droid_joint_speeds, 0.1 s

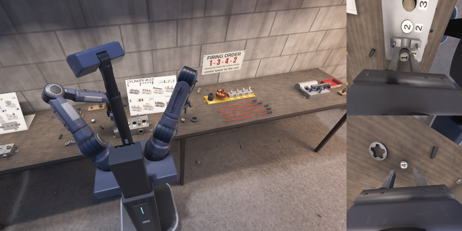R joints 28 21 -1 110 -26 42 -41, 369 -404 85, -1 0 -100, -49 87 0, 50. L joints 16 39 46 117 -55 59 -24, 381 101 109, 0 0 -100, -100 -1 0, 29. Torso joints 574. Base. Camera -635 -103 1037, 72 -16 -68, -23 -97 -2

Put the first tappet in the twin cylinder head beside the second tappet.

[0.03, 0.14, -0.04, 0.01, -0.05, -0.16, 0.02, 0.55, 0.00, 0.00, 0.00, 0.00, 0.00, 0.00, 0.00, 1.00, 0.000, 0.000, 0.000, 0.00]
